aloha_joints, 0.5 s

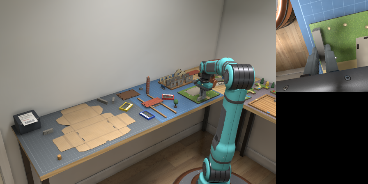R joints 37 -7 120 0 67 53, 461 -300 37, 0 0 -100, 100 0 0, 13. Base. Camera -553 1078 942, 69 -55 -47, -61 -79 3
[0.646, -0.116, 2.090, 0.004, 1.167, 0.921, 0.12, 0.000, 0.000, 0.000]

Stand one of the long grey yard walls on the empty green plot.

[0.645, -0.113, 2.093, -0.011, 1.163, 0.939, 0.07, 0.000, 0.000, 0.000]
